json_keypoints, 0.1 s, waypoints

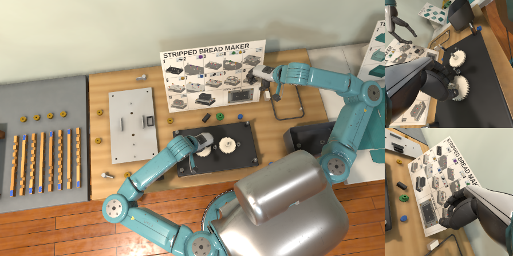R 501 -254 199, 0 0 -100, 97 25 0, 29, tips 15 25 125, 24 69 126, 6 68 125. L 412 47 96, 4 3 -100, -14 99 2, 26, tips 15 -27 124, 24 -67 126, 7 -67 125. Base. Camera 183 224 1195, 28 -16 -95, -50 -86 0
{"right": {"points": [500.9, -253.1, 319.4, 477.5, -259.7, 199.4, 524.5, -247.7, 199.3], "thumb": [15.2, 25.0, 124.7], "index": [24.1, 68.6, 125.6], "middle": [6.2, 68.4, 125.3]}, "left": {"points": [407.1, 44.2, 215.8, 408.3, 69.9, 96.4, 414.7, 24.6, 95.5], "thumb": [15.1, -26.7, 124.5], "index": [23.6, -67.4, 125.7], "middle": [6.7, -67.5, 125.4]}, "base": [0.0, 0.0, 0.000]}

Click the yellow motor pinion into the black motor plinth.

{"right": {"points": [505.1, -291.5, 308.3, 481.9, -300.5, 188.4, 528.7, -283.6, 188.3], "thumb": [15.5, 24.3, 124.6], "index": [24.1, 69.3, 125.6], "middle": [6.2, 69.0, 125.3]}, "left": {"points": [408.6, 59.7, 247.8, 409.3, 85.3, 128.4, 415.5, 40.2, 127.4], "thumb": [15.2, -26.5, 124.5], "middle": [6.7, -67.8, 125.3]}, "base": [0.2, -0.2, 0.000]}
